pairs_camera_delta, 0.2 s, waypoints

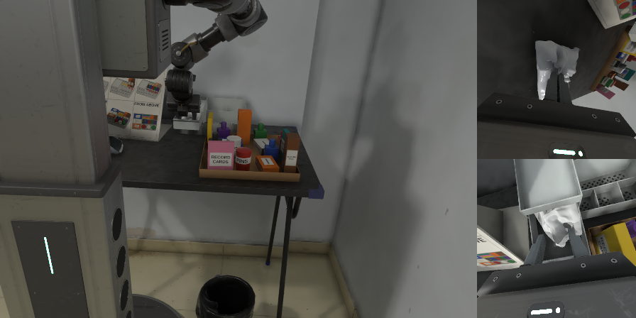R -190 -151 1265, -3 44 90, 100 6 0, 45. L -468 -67 1109, 57 73 39, 82 -55 -16, 2. Base. Camera 1193, 6 -91 -41

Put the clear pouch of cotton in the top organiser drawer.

R: position x=+0 y=-3 z=-6 | L: position x=+0 y=+0 z=+0 rotation rx=+0.0 ry=+0.0 rz=+0.1 grip=-2 | base forward=+0 left=+0 turn_left=+0.0
